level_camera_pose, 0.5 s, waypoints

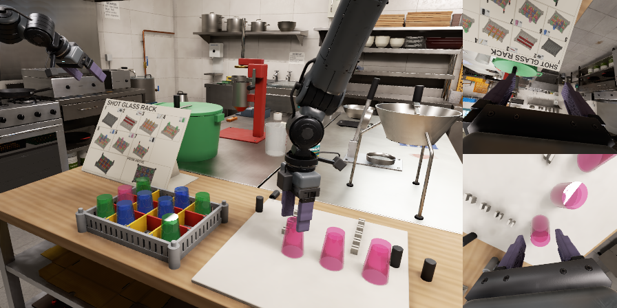R 155 358 643, 0 100 0, 31 0 -95, 61. L -475 91 1095, 30 64 71, -92 0 38, 94. Base. Camera 1307, 1 31 95, 100 -3 0
R539590411500600500531500405061 L381523524530564571408500538094 B500500500

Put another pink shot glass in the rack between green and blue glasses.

R539595411501600501530500405061 L381523524529564571408500538094
